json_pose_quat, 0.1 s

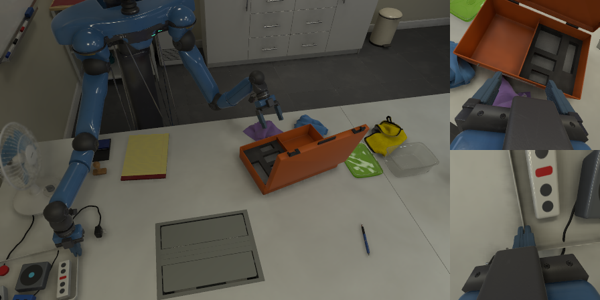R 666 -576 19, 20 -5 -98, -26 -96 0, 2. L 572 425 150, 64 4 -77, 6 -100 0, 94. Base. Camera 1418 -356 1182, -58 35 -74, 52 85 0
{"right": {"position": [0.666, -0.576, 0.019], "rotation": [0.014, 0.986, -0.132, 0.105], "gripper": 0.002}, "left": {"position": [0.572, 0.425, 0.150], "rotation": [0.009, -0.940, -0.029, -0.341], "gripper": 0.094}, "base": [0.000, 0.000, 0.000]}

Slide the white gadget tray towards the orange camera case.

{"right": {"position": [0.678, -0.555, 0.018], "rotation": [0.013, 0.986, -0.128, 0.105]}}
